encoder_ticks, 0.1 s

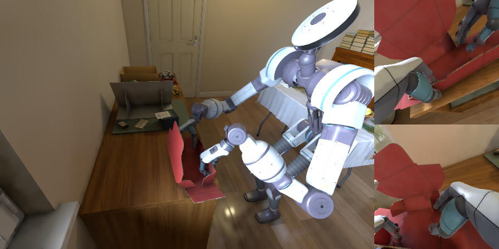R joints 54 31 -33 111 45 -53 67, 726 2 57, 0 82 -58, 99 -8 -11, 45, tips 22 25 153, 30 90 155, 6 91 154. L joints 50 27 -24 123 19 -100 35, 647 161 27, -9 0 -100, -100 -2 9, 0, tips 21 -50 154, 29 -67 153, 6 -67 153. Torso joints 401. Base. Camera 926 737 726, -21 -80 -56, -97 23 4
2657,2399,1677,3306,2564,1447,2813,45,22,25,153,30,90,155,6,91,154,2618,2360,1773,3448,2262,911,2445,0,21,-50,154,29,-67,153,6,-67,153,401,0,0,2048

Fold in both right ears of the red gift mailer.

2643,2466,1692,3312,2650,1476,2775,45,22,25,153,30,90,155,6,91,154,2610,2360,1769,3439,2259,919,2444,0,25,-82,140,29,-50,146,7,-58,150,400,0,0,2048
